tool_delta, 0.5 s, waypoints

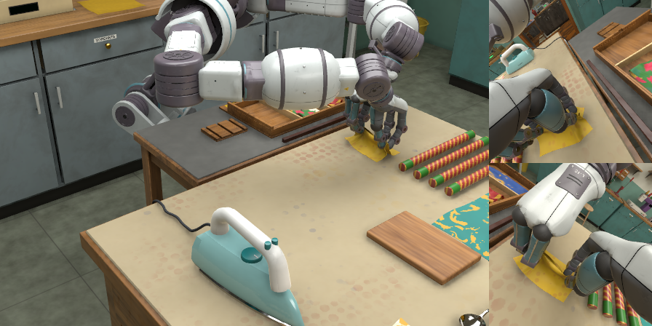R 370 764 1401, 0 100 1, 78 -1 63, 0, tips 21 50 152, 31 67 154, 6 64 152. L 317 762 1491, -1 100 0, 78 0 62, 0, tips 22 -50 152, 30 -68 154, 7 -65 152. Base. Camera 808, 0 51 86, 100 0 0

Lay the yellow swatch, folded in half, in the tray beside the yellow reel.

R532504433500500502500t503519493i499485494m500497499 L533492435501501503500t503482492i499514495m500502499 B500500500
